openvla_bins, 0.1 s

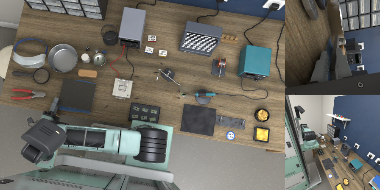R -423 28 1435, 28 -91 30, 4 -30 -95, 16. Camera 2300, 2 -17 -99

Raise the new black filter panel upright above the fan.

128 128 127 129 121 129 56
